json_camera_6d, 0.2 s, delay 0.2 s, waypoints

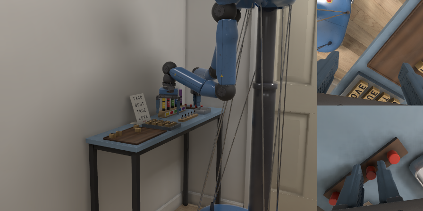R 270 -10 2721, 0 98 18, 49 16 -86, 24. L 48 31 2005, -4 98 21, -100 -5 6, 94. Base. Camera 531, 0 -98 -18
{"right": {"position": [0.270, -0.010, 2.721], "rotation": [0.869, -0.090, 0.486, 0.494, 0.156, -0.855], "gripper": 0.024}, "left": {"position": [0.048, 0.031, 2.005], "rotation": [-0.074, 0.207, -0.976, -0.996, -0.054, 0.064], "gripper": 0.094}, "base": [0.000, 0.000, 0.000]}

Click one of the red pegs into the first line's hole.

{"right": {"position": [0.270, -0.010, 2.722], "rotation": [0.869, -0.090, 0.486, 0.494, 0.157, -0.855], "gripper": 0.000}, "left": {"position": [0.048, 0.031, 2.005], "rotation": [-0.074, 0.207, -0.976, -0.996, -0.054, 0.064], "gripper": 0.094}, "base": [0.000, 0.000, 0.000]}
